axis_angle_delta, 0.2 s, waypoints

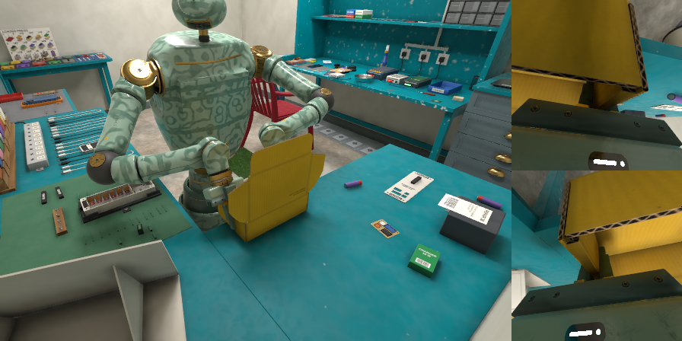R 527 -180 30, 49 -1 -87, 2 100 0, 9. L 538 46 27, 57 4 -82, 1 100 5, 13. Base. Camera 1038 -489 578, -68 51 -53, 60 80 -1

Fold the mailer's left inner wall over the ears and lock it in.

right position: -0.1 0.1 0.0; rotation: 0.44 -0.29 0.85 0.4; gripper: 0.0
left position: -0.2 -0.1 0.5; rotation: -0.55 0.84 0.07 5.2; gripper: 0.3
base: 0.0 0.0 0.0
